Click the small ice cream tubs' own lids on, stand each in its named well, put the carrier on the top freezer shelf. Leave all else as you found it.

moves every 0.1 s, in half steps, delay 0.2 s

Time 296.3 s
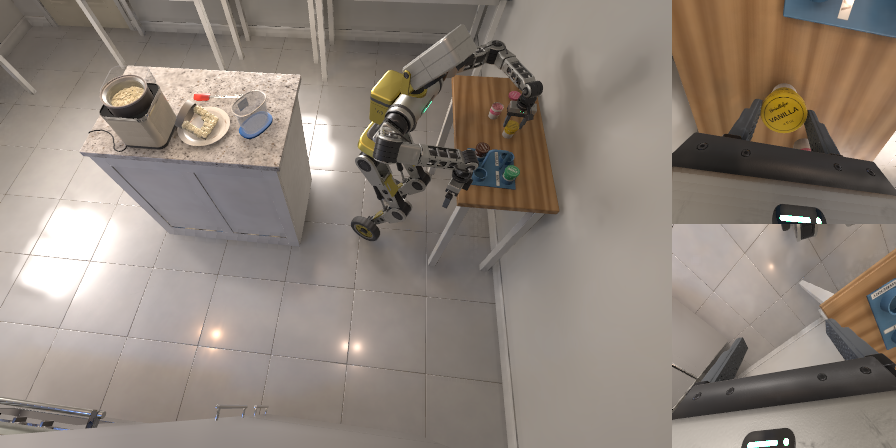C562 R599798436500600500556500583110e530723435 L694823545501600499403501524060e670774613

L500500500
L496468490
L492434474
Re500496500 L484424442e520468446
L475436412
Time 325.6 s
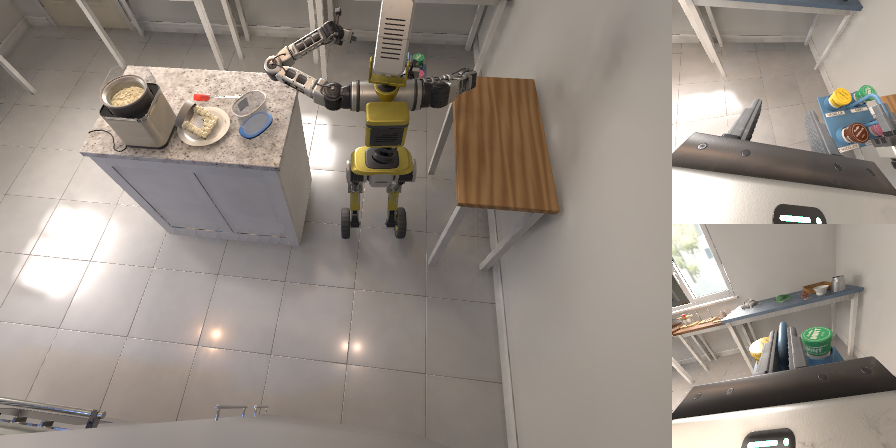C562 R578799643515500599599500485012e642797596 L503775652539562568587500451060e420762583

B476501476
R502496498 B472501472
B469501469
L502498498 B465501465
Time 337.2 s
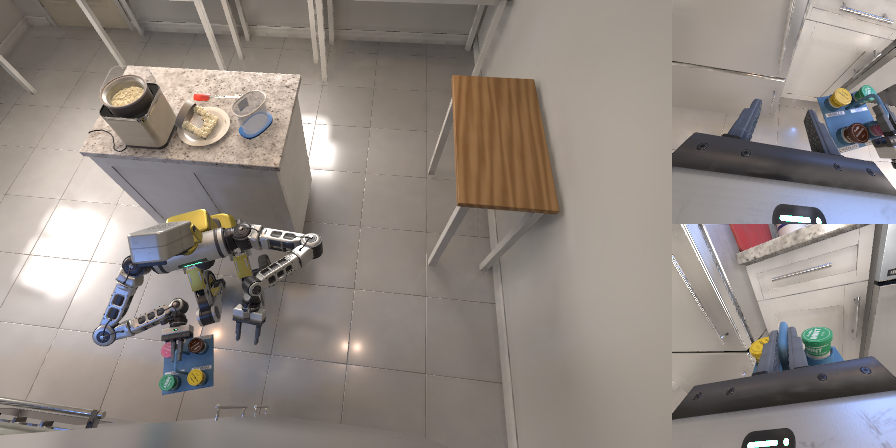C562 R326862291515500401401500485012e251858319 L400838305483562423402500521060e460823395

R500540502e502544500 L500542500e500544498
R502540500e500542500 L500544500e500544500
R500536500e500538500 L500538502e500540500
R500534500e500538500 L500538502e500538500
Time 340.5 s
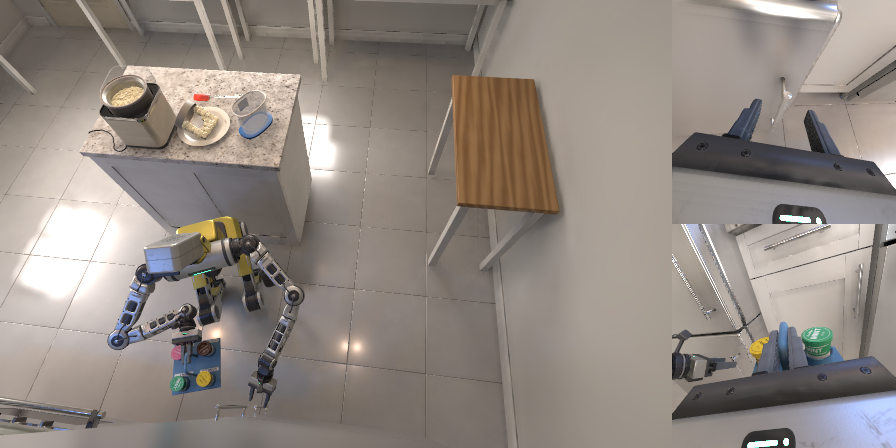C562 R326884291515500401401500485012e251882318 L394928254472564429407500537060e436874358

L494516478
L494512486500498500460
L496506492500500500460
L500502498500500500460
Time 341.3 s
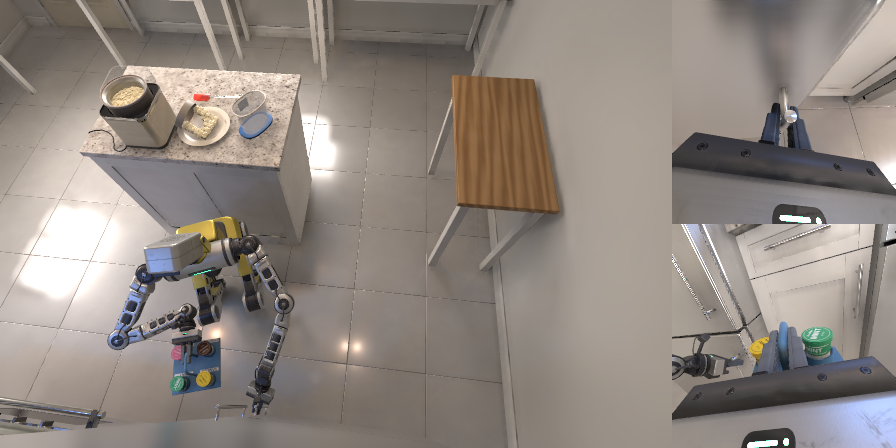C562 R326884291515500401401500485012e251882318 L391935246472564429407500536011e426879352

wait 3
L500496500
hold
R500496500
hold
hold
L502496508
L504496518500502500500
L506496530502502500500
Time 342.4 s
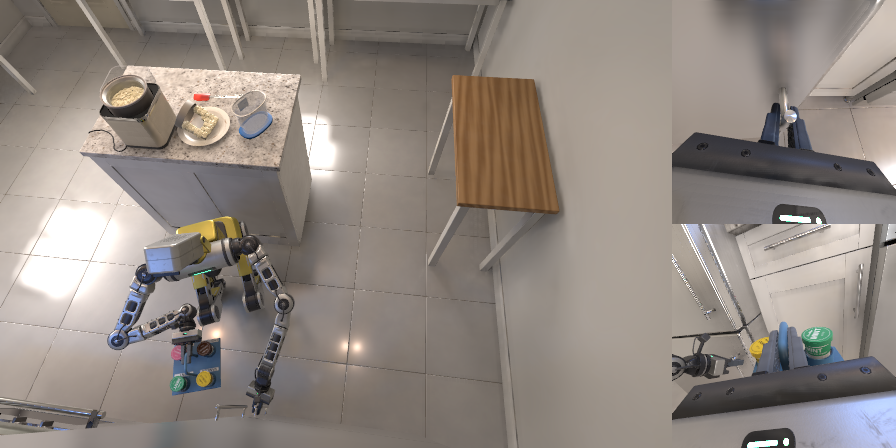C562 R326884291515500401401500485012e251882318 L391935246472564429407500536012e426879352

L510496544504504498500
L516498568506506498500
L527498592508506496500
L533498610510508496500
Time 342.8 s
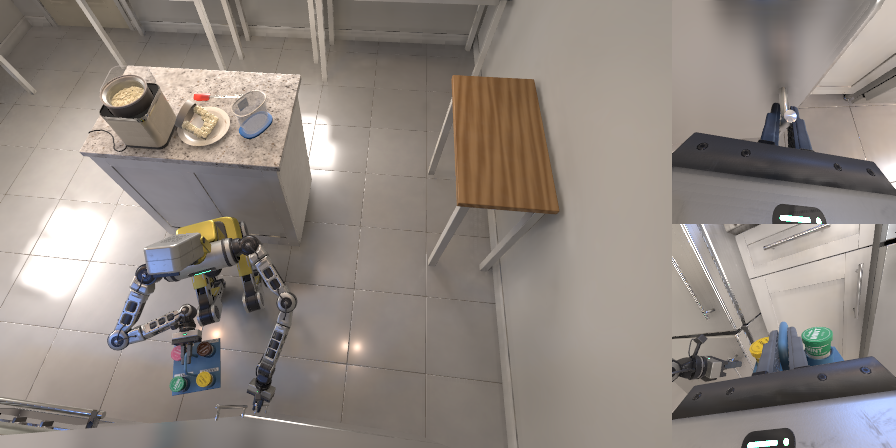C562 R326884291515500401401500485012e251882318 L392935249472564429407500537012e430878354

L539498618510508496500e577474579
L545498620510508496500
L549498618510508494500
L553498616512508494500
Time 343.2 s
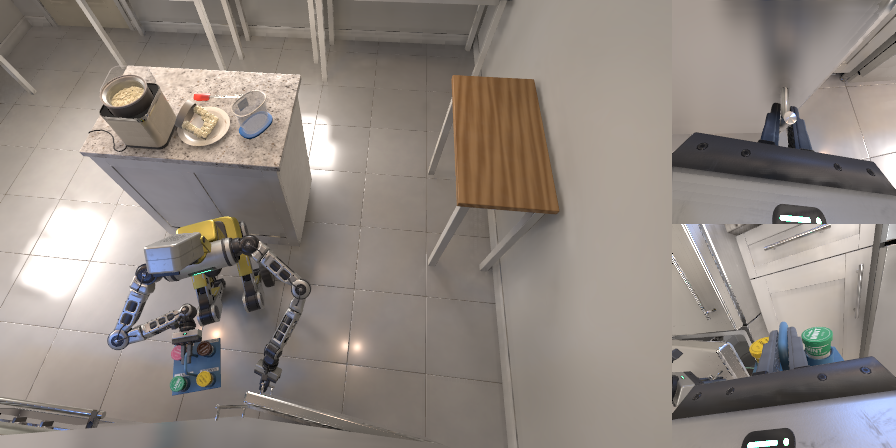C562 R326884291515500401401500485012e251882318 L398935272469568434410500543012e446875370

L557498616512508494500
L561498614510508494500
L565498612510508494500
L569498608510508494500
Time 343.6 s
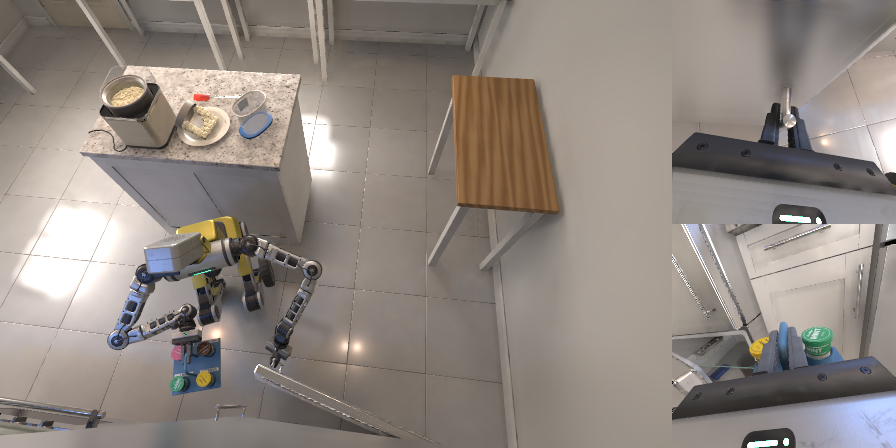C562 R326884291515500401401500485012e251882318 L409935298467574441413500549012e458869390

L571498606510508494500
L577500603510508494500
L579500603510508494500
L583500599510508494500
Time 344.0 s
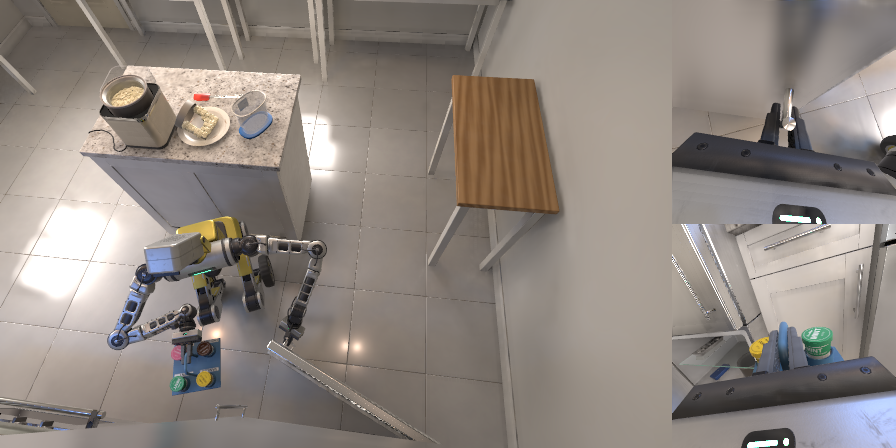C562 R326884291515500401401500485012e251882318 L422936321466578448417500555012e462863412

L587500597510508494500
L591500595510508492500
L593500591510510492500e482482558
L597500587510510492500e484488546
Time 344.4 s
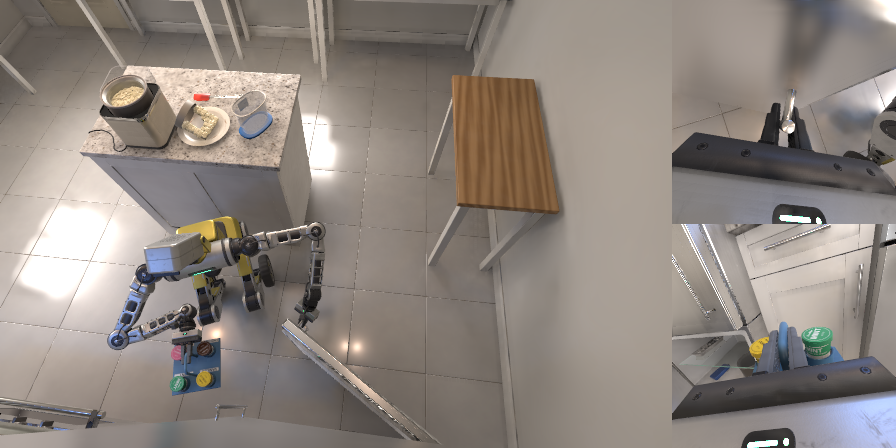C562 R326884291515500401401500485012e251882318 L440936343465582455420500561012e460856431

L601500585510510492500e486494536
L603500581510508492500
L605500579510510492500
L608500575510510490500
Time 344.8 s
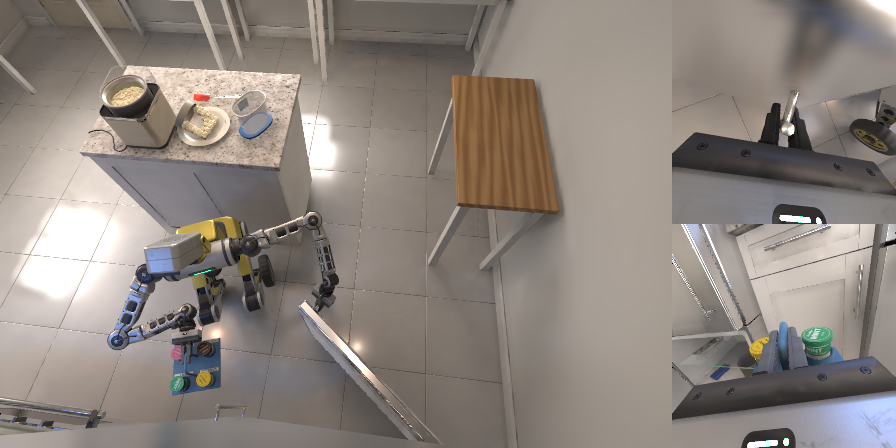C562 R326884291515500401401500485012e251882318 L460936362466586461425500566012e456853442

L608500571510510490500
L604500563510508490500
L596500555508506492500
L578500541506504494500
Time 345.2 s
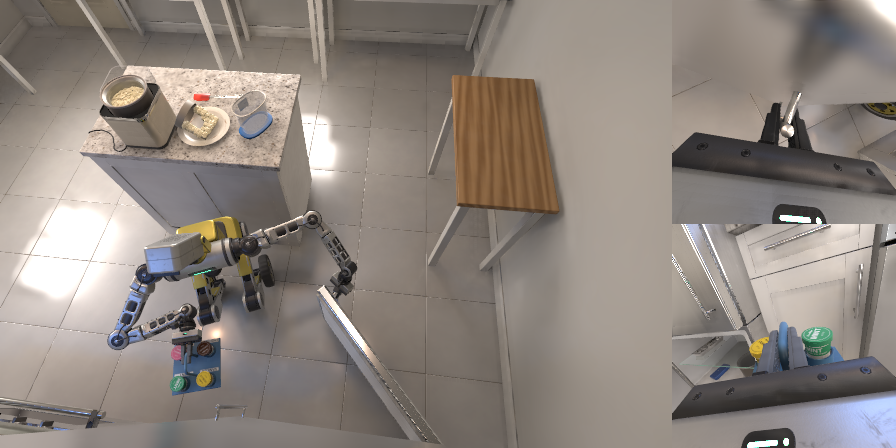C562 R326884291515500401401500485012e251882318 L482936378468589468430500572012e456854441

L558500532506502494500
L542500522
L530500516504500496538
L518500510
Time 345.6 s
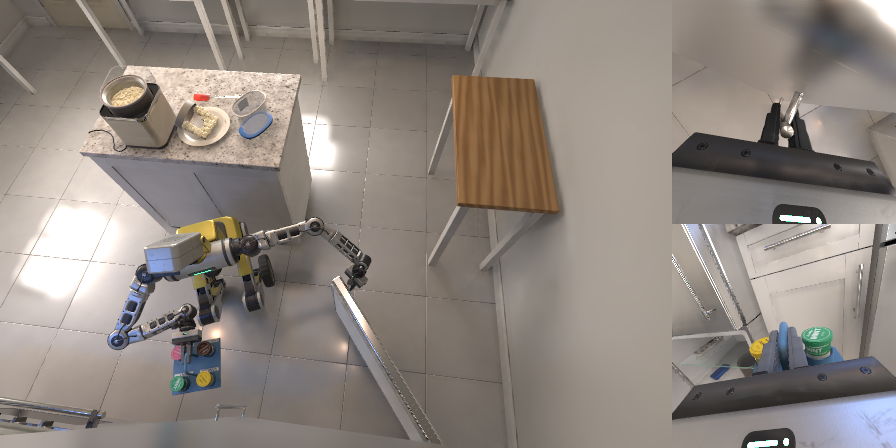C562 R326884291515500401401500485012e251882318 L499937387470591473434500575012e459856434

hold
hold
hold
hold
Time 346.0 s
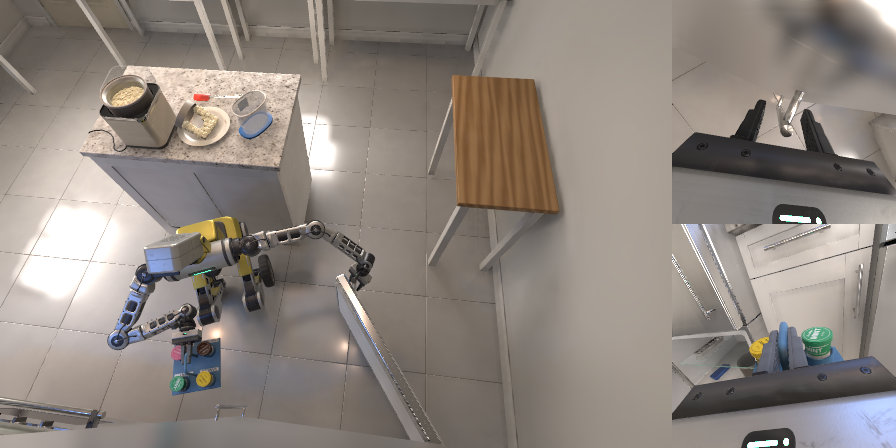C562 R326884291515500401401500485012e251882318 L503936389471592475435500576050e459857431

hold
hold
hold
L500502502
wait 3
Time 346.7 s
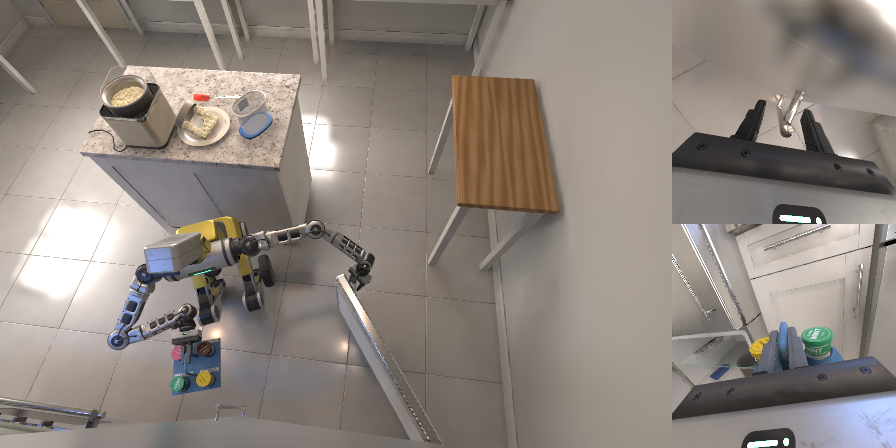C562 R326884291515500401401500485012e251882318 L503937389471592475434500575050e459857432

L504486504
L508470508
L516446514
L520426516
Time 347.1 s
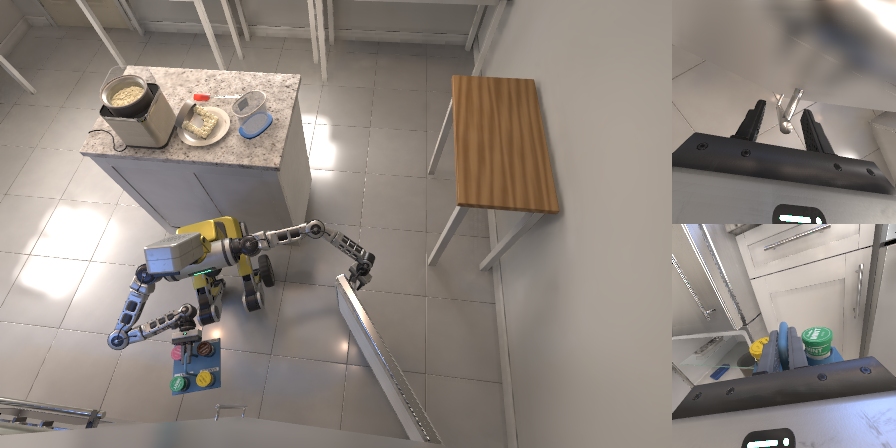C562 R326884291515500401401500485012e251882318 L504935390471592475434500575050e459857432

L518408510
L512398498
L500390476
L488388454500498500500
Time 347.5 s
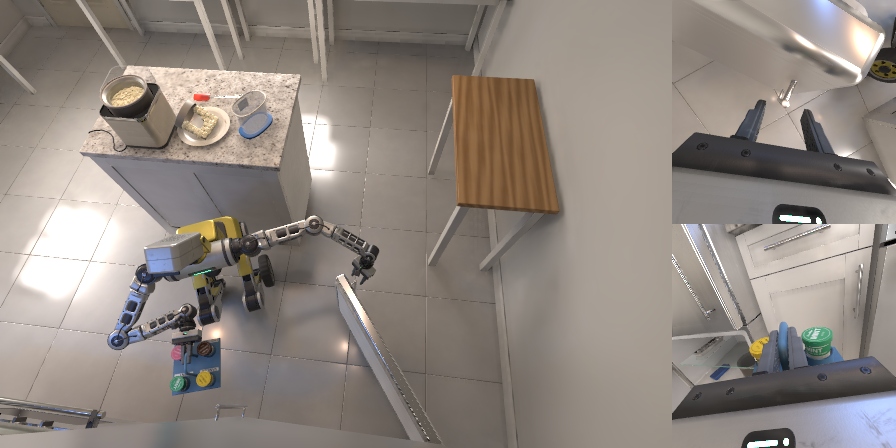C562 R326884291515500401401500485012e251882318 L507918392471592475434500575050e458855435

L478402426498492502500
L469424402496488504500
L463456382494482504500
L459482372492478504500
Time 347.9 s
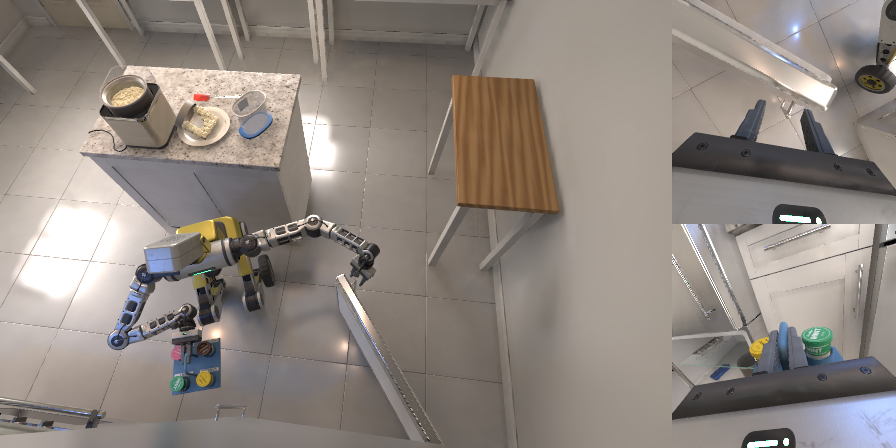C562 R326884291515500401401500485012e251882318 L505897383472592474432500573050e459854434

L459494370490476506500
L459496370490476506500
Re500498500 L459498370492476504500e508498448
L461498370492476504500
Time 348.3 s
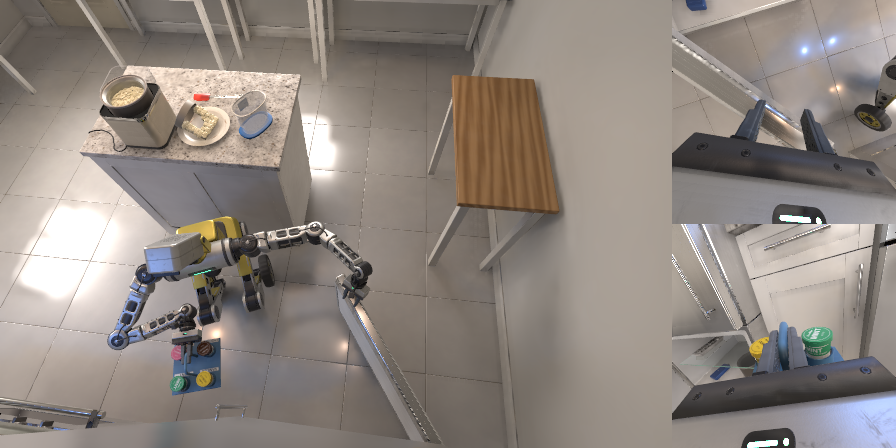C562 R326884291515500401401500485012e251882318 L497891356474590465422501562050e461855425

L461494372490476504500
L461500374492476504500
L461496372492476504500
L463496374492476504500
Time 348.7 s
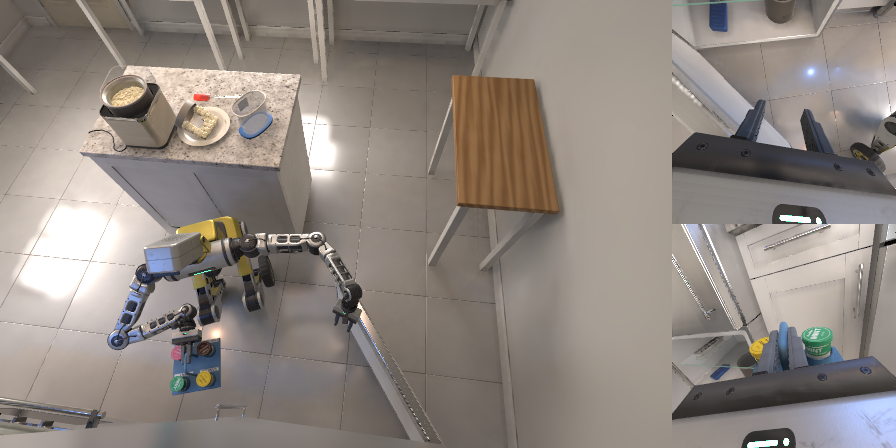C562 R326884291515500401401500485012e251882318 L487891324478586454411501545050e462855412

L467496388492478504500
L473496406492480504500
L482496434494486502500
L490498460498492500500
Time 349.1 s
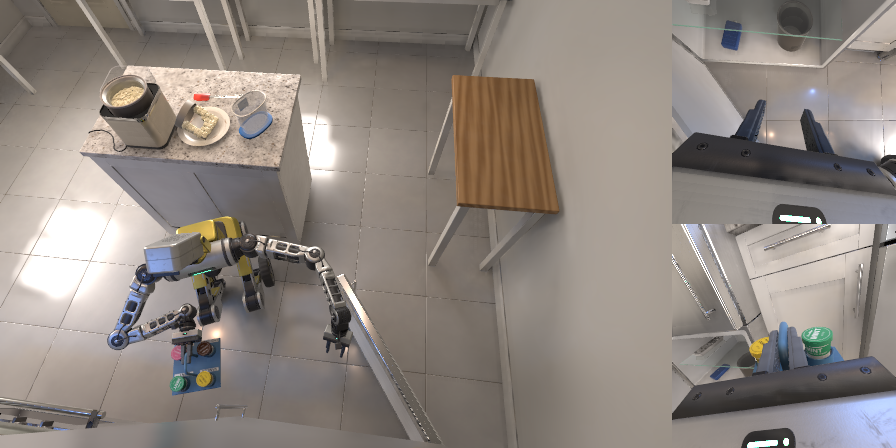C562 R326884291515500401401500485012e251882318 L479890298484583447404500529050e460855395

L496498482
hold
L502500502498500500500
hold
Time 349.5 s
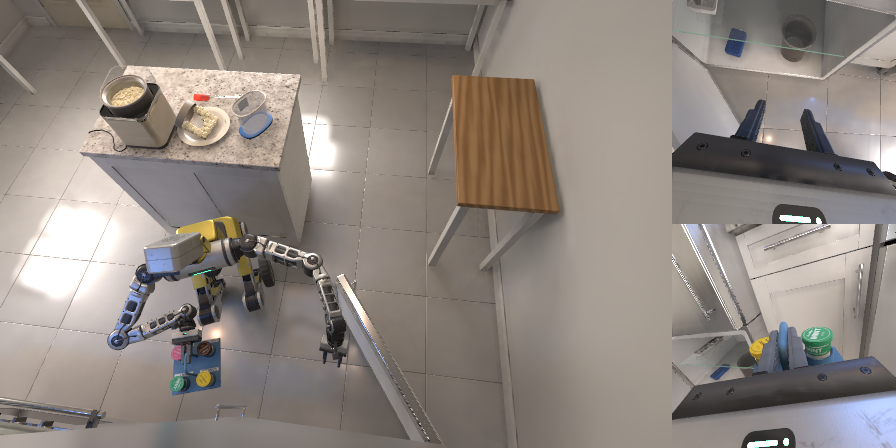C562 R326884291515500401401500485012e251882318 L477890291486582445403500524050e458855387

L500500500
hold
hold
hold
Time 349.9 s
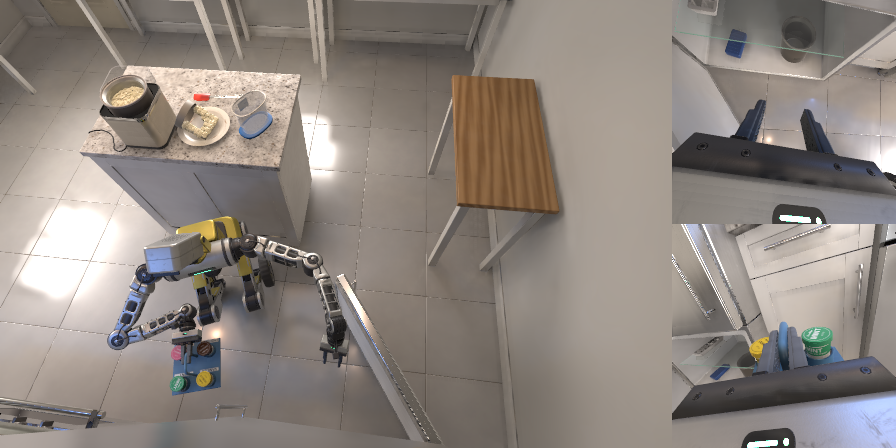C562 R326884291515500401401500485012e251882318 L477890291486582444403500524050e458856388

Re498510506
Re494530516
Re492544526 Le500494500
Re492546530
Re494546532
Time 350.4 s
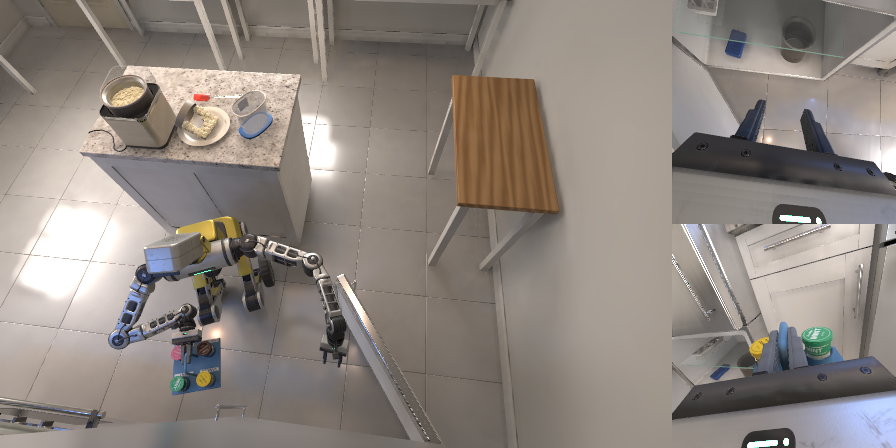C562 R326884291515500401401500485012e250885320 L477890291486582444403500524050e458856388

Re496546534
Re498546536
Re500546538
Re502542536
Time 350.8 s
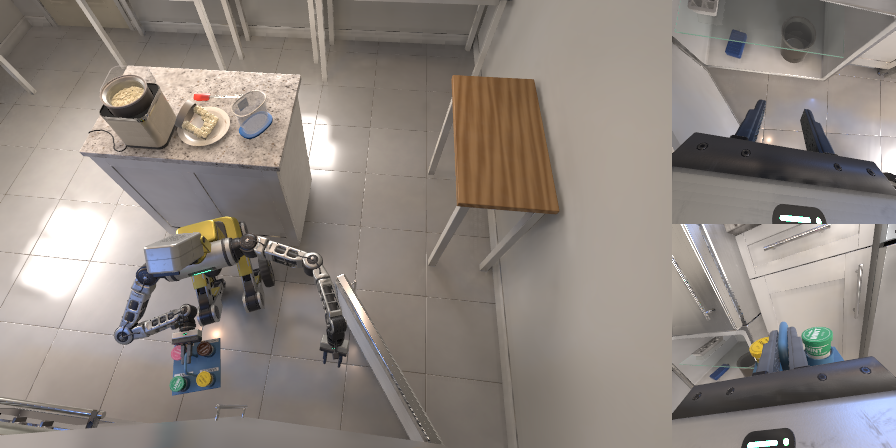C562 R326884291515500401401500485012e249895327 L477890291486582444403500524050e458855388

hold
hold
hold
B501500502
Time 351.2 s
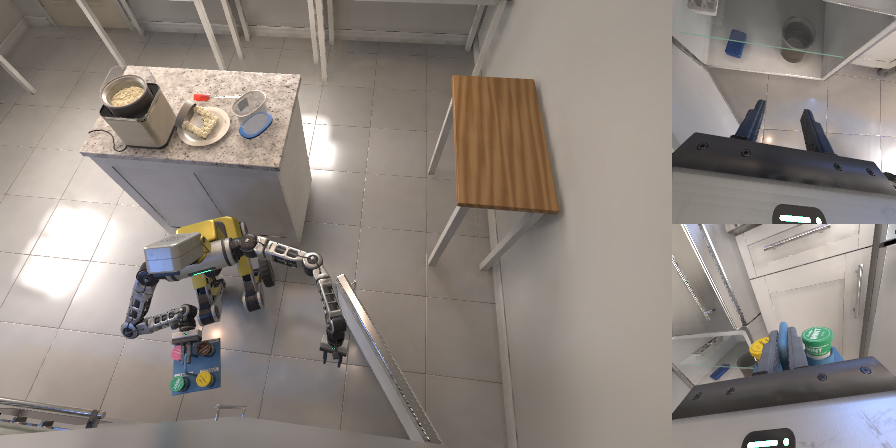C562 R326884291515500401401500485012e249903334 L477890291486582444403500524050e458855388

B503500509
B505500518
B508500528
R502496500 L502500502 B512500537
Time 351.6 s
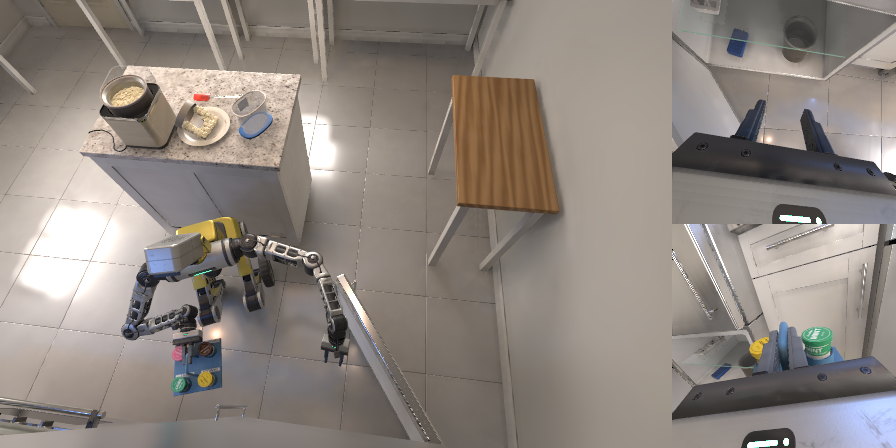C562 R328884290517500401401500483012e250903332 L479890292487582444402500522050e459855389

L502500504 B515501546
B517501554
B518501561
L500500500 B520501566
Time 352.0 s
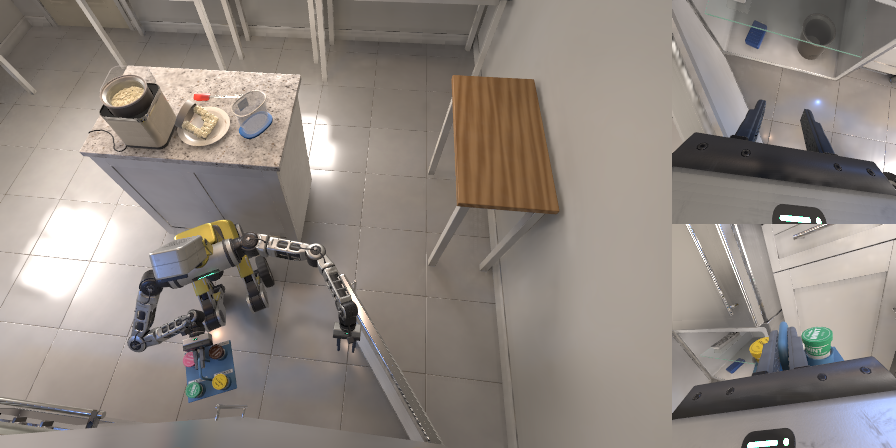C562 R345884286529500404404500471012e261903319 L494890307494582443401500510050e462855398

R502496502 B522502571
L500500502 B523502575
B524502578
B525501580
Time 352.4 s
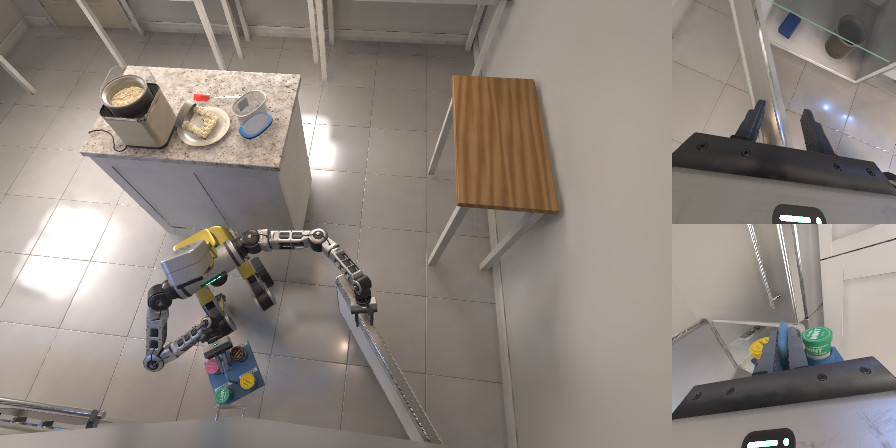C562 R373884283548500412412500452012e283903299 L515890334506582443401500489050e464855417

B525502581
B524502580
B524502577
B523501574
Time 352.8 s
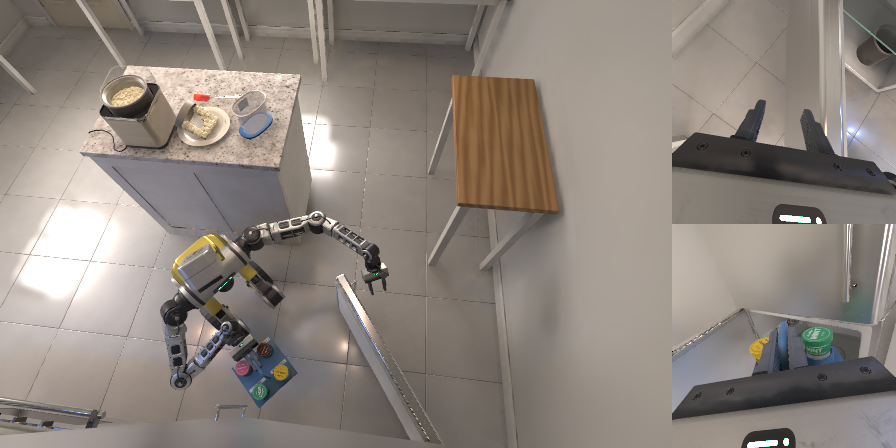C562 R407884287568500427427500432012e315904281 L532890372520582446406500466050e462855439

B521501570
B520501565
L500500500 B518501559
B516501552
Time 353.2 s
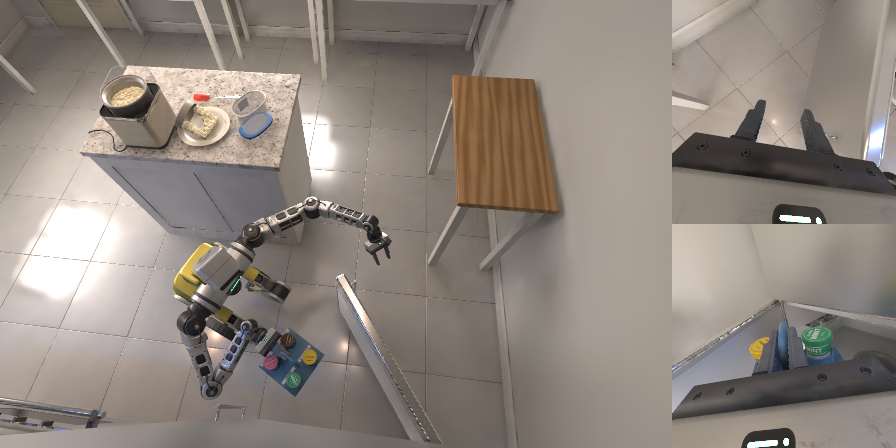C562 R435884298582500443443500418012e348904271 L539890408531582452416500446050e456855459

B513501544
R498496498498500500500 L500500498 B511501535
B508500526
L502500498 B505500516
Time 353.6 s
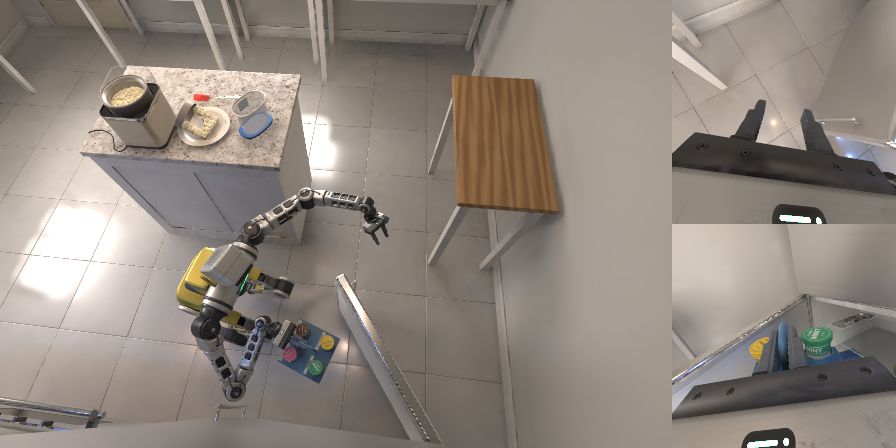C562 R452884308589500455455500411012e373904269 L539890431538582456424500435050e449855472

R498496498 L502498496 B502500507
R500496498500500498500
R500496500
hold
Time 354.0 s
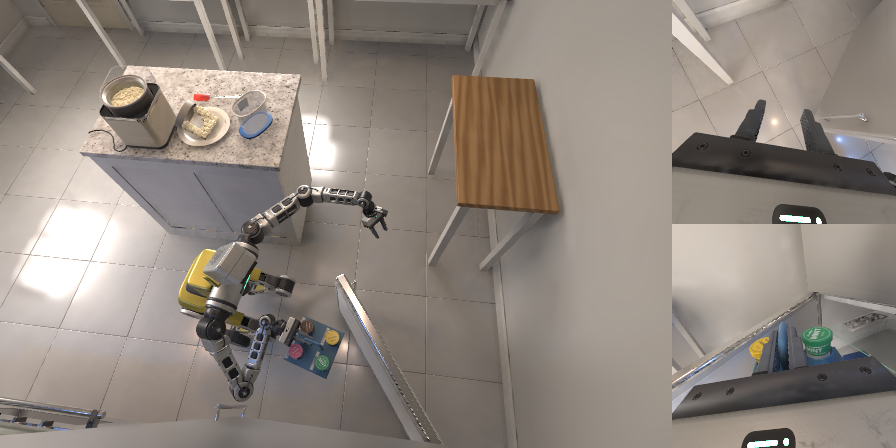C562 R457884312592500460460500408012e381903269 L538890439540582459428500431050e446855475

hold
R500506490500508498500
R502518476500516498500
R504536456498530500500
R506548438498540500500
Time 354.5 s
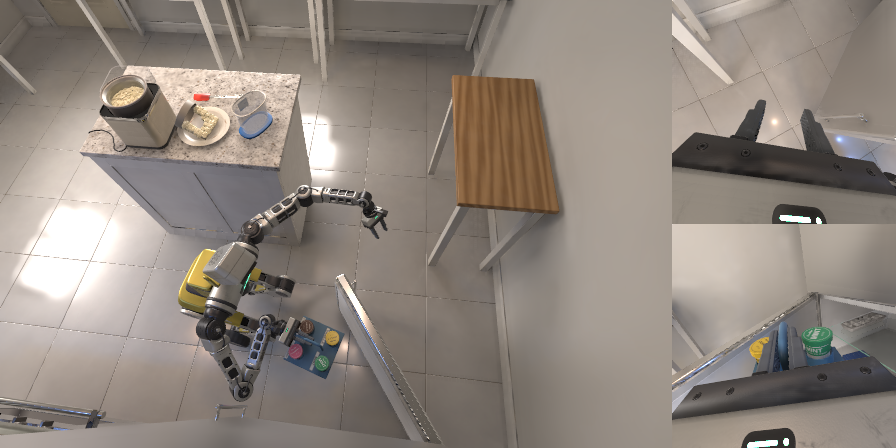C562 R457885311591500458458500409012e381904270 L538890439540582459428500431050e446855475

R506560428500546498500e484538534
R503564422500548498500e472552550
R501568420500548500500e472552556
R499568416500548500500e482544556
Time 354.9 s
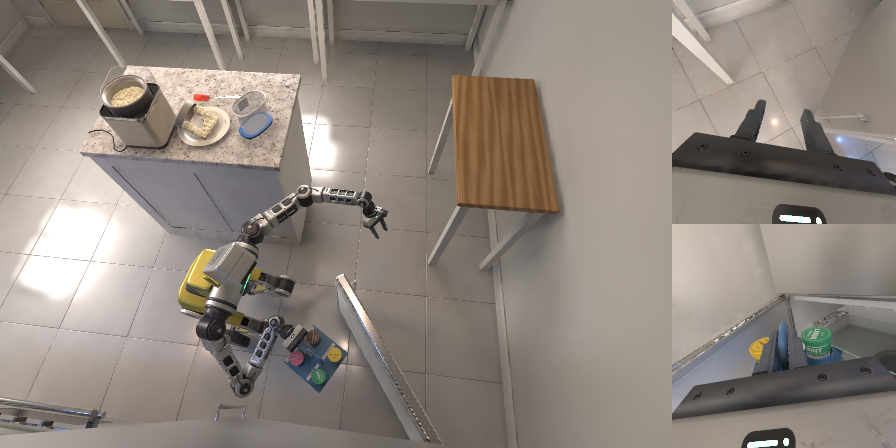C562 R459895298576500434434500424012e379909274 L538890439540582459428500431050e446855475

R499572414500550500500e496534552
R499574412500550500500e508526552
R497572410502548498500e520518550
R493570410502548500500
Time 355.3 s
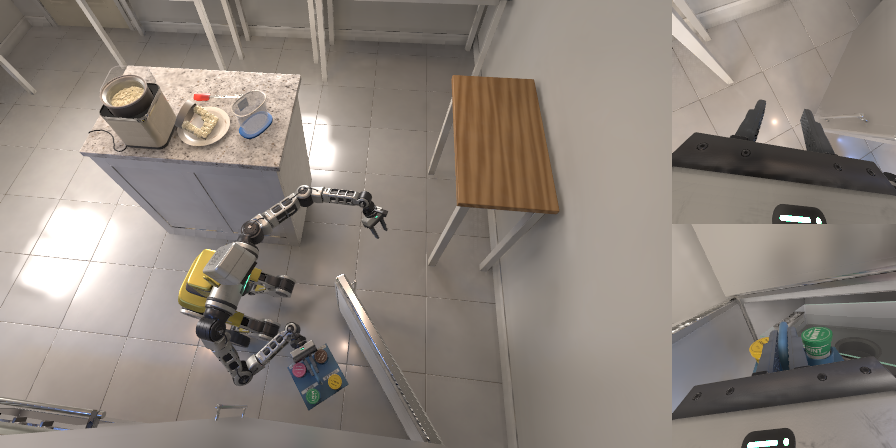C562 R459911280546500411411500454012e376919286 L538890439540582459428500431050e446855475

R489564410500544500500
R485556408500538500500
R477542408500526500500
R469526410500514500500
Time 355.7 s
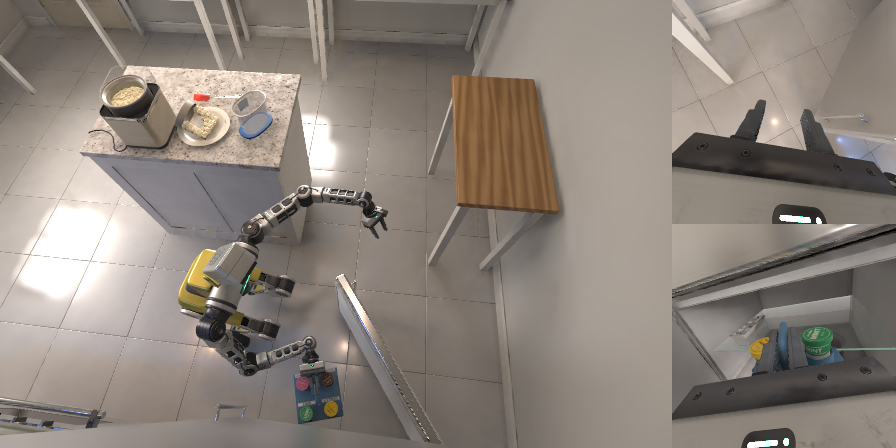C562 R458927260511500401401501489012e382921295 L538890439540582459428500431050e446855475

R463514408500506500500
R461508408
R459506410
R459504412
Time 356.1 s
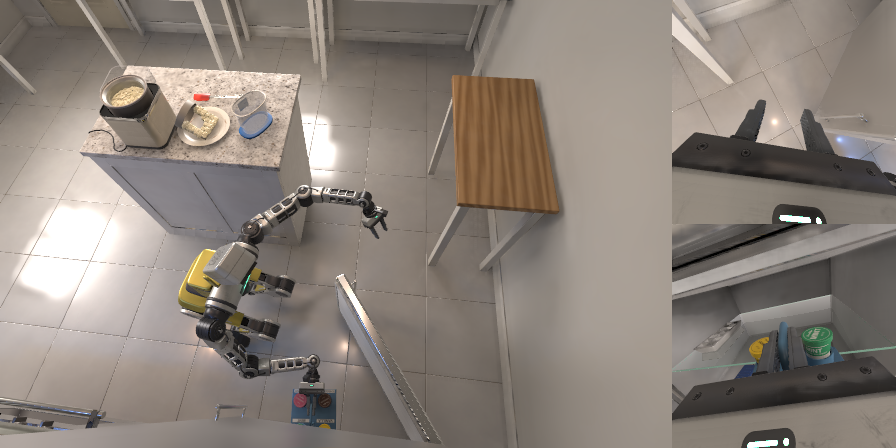C562 R452935243498501400400501502012e382919290 L538890439540582459428500431050e446855475

R459504414
R461504418
R466502428
R472500438
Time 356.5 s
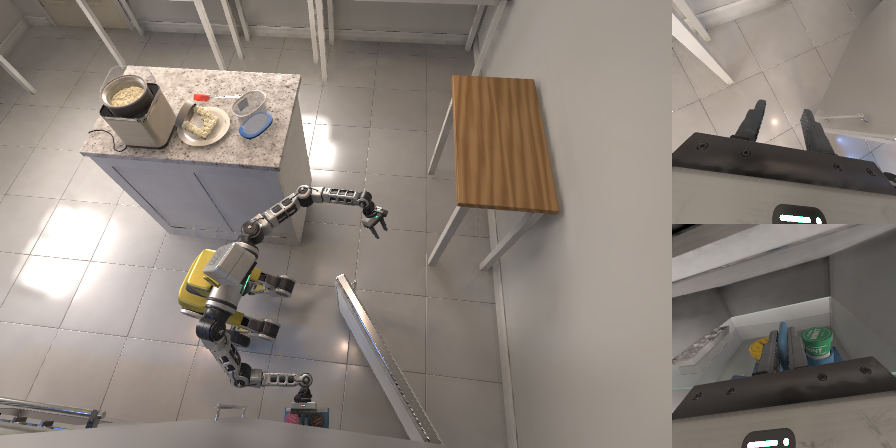C562 R442937221498501400400501502012e375916282 L538890439540582459428500431050e446855475

R474500444
R474498444
R474498444
R474498444
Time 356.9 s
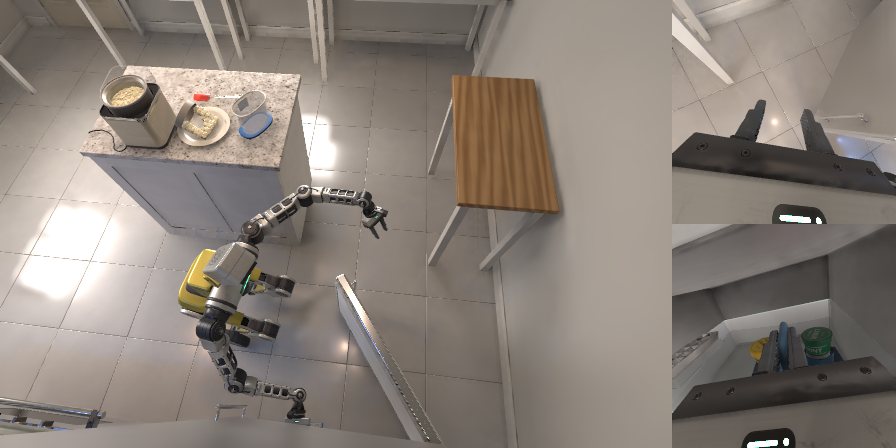C562 R436939206498501400400501502012e371913276 L538890439540582459428500431050e446855475

R474496442
R474496444
R474498446498502500500
R476500448
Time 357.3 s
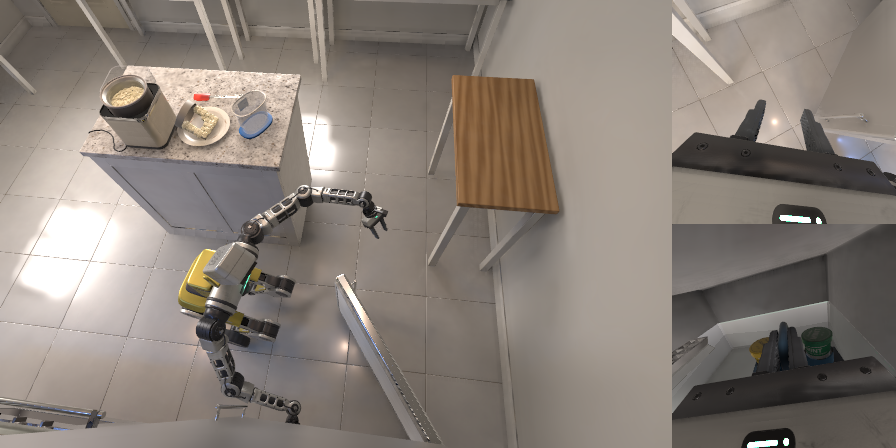C562 R430939194498501400400501502012e369911272 L538890439540582459428500431050e446855475

R482498460
R488498476
R494502488
R498504494498500502528
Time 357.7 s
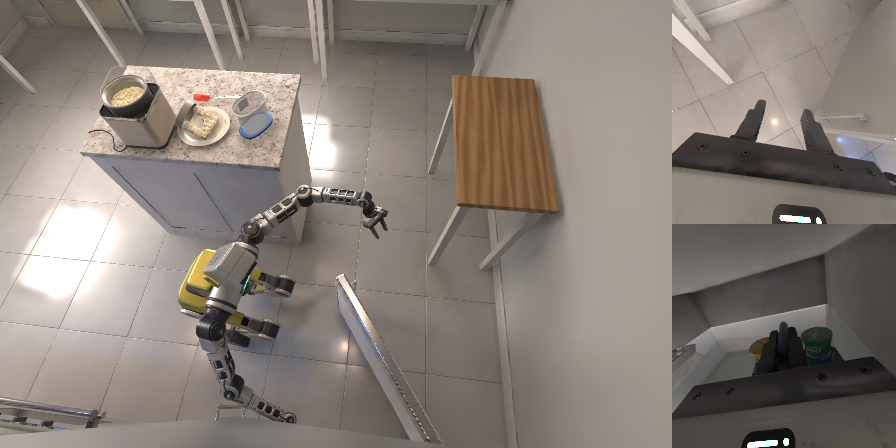C562 R425940183497500400400501503012e370908270 L538890439540582459428500431050e446855475

R498502498
hold
hold
R500504502
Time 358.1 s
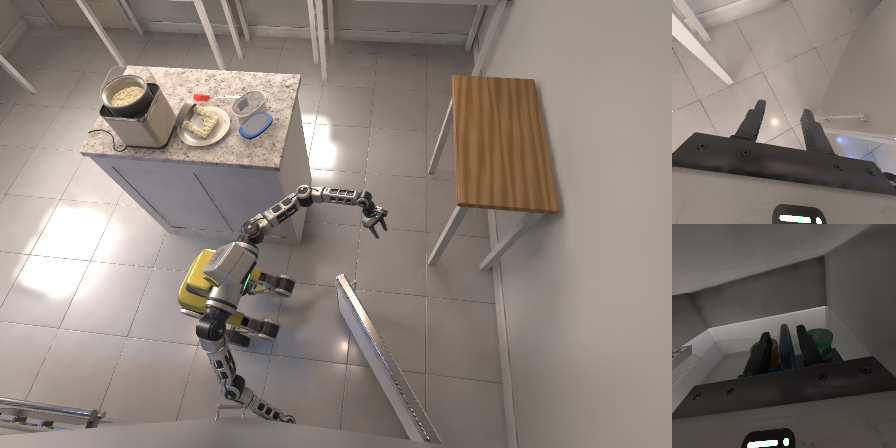C562 R424940181497499400400500503035e371907270 L538890439540582459428500431050e446855475

hold
hold
hold
R500500512
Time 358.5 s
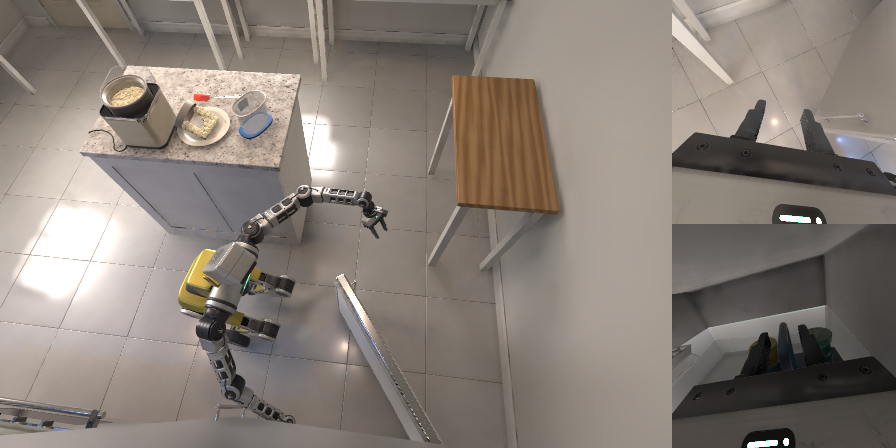C562 R424941181497499400400500503040e371908270 L538890439540582459428500431050e446855475

R500500528
R500500548
R502500566
R502500576
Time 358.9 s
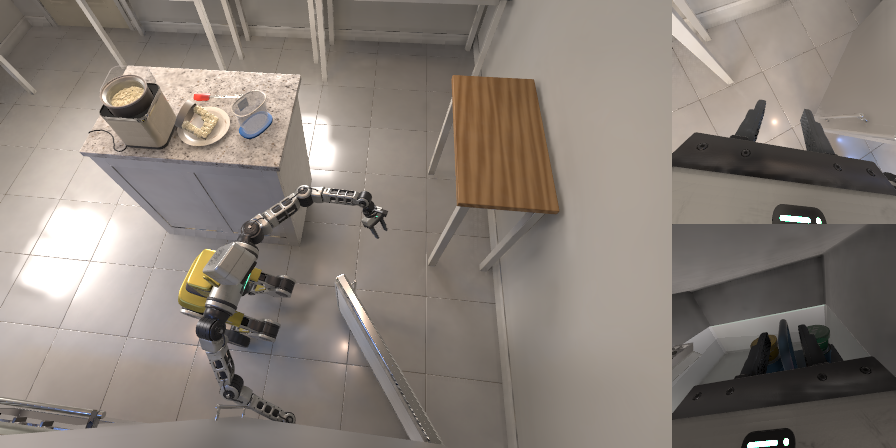C562 R424941185497500400400500503040e369908270 L538890439540582459428500431050e446855475

R503500580
R505498590
R509494600500498500500
R515484610500492500500
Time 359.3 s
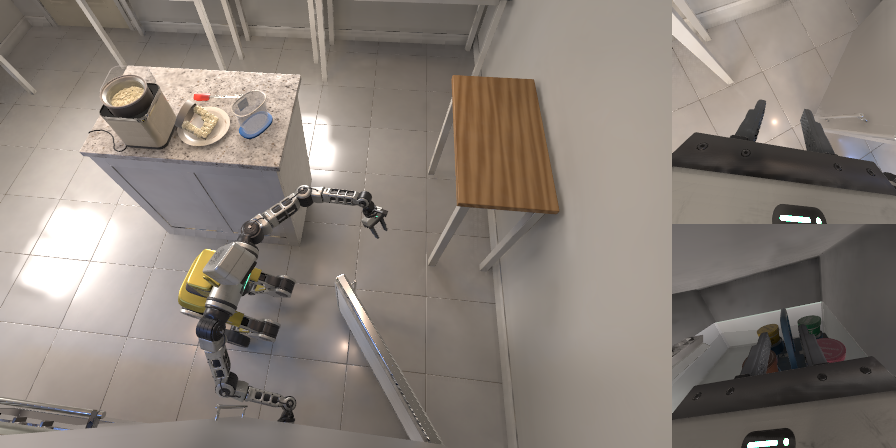C562 R425941202497500400400500503040e362912273 L538890439540582459428500431050e446855475

R519474616498486500500
R523460616498476500500e466502502
R527450614500464500500
R529442612500460500500
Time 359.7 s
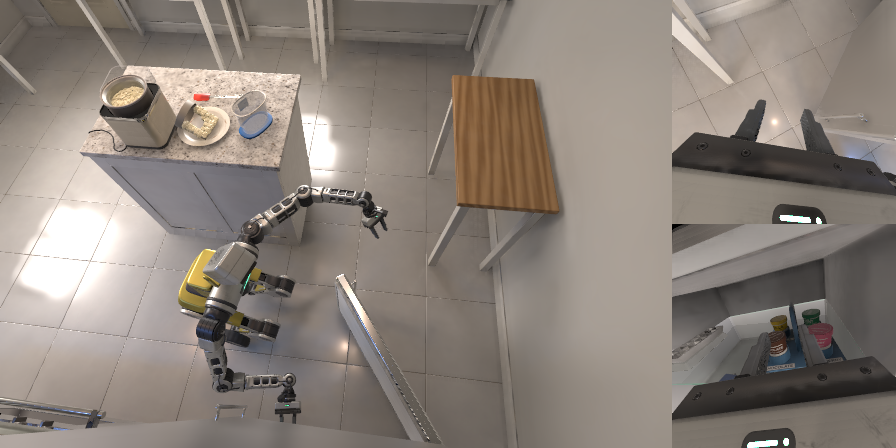C562 R428937227506500400400500494040e357916278 L538890439540582459428500431050e446855475

R531442610498458500500
R527446596498462500500
R523454582498468500500
R516468558498478500500
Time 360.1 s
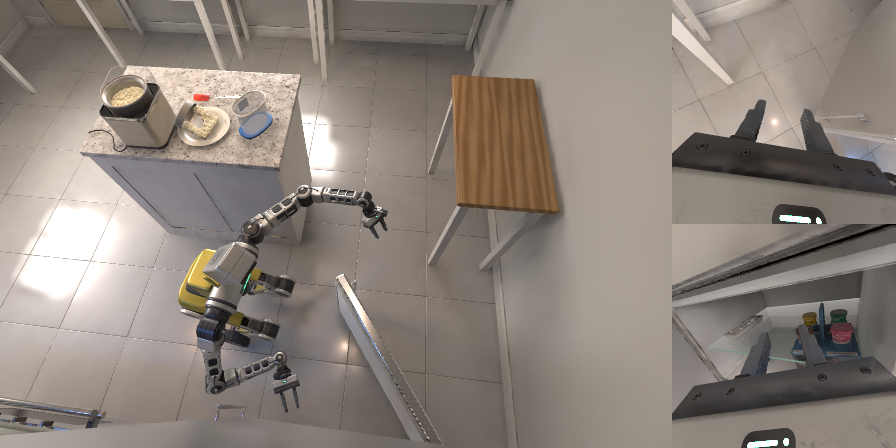C562 R434925251534501406406500466040e349914276 L538890439540582459428500431050e446855475

R510482534498486498500
R506492516
R502498504500498500500
hold
